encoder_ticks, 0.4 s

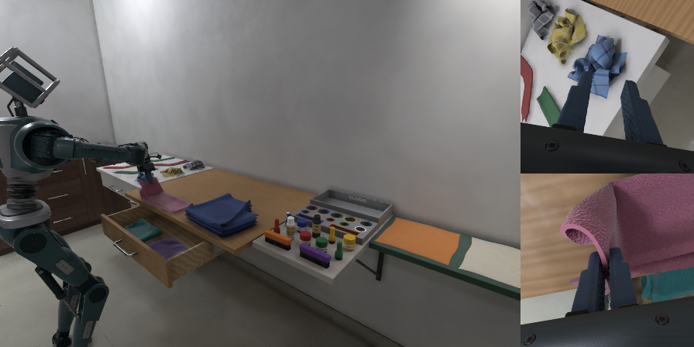R joints 75 15 -86 79 -110 85 64, 517 -29 913, 11 -1 -99, 1 -100 1, 7. L joints 108 84 -132 135 19 -40 -171, 452 282 1003, 79 -18 -58, -61 -29 -74, 29. Torso joints 442. Base. Camera -163 -1512 1403, 71 64 -29, 67 -74 -1
2903,2215,1064,2946,794,3011,2776,7,3280,3000,551,3583,2267,1597,101,29,442,0,0,2048

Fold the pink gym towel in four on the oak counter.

2915,2318,1097,3033,820,3007,2753,7,3280,3000,551,3584,2266,1596,101,29,442,0,0,2048
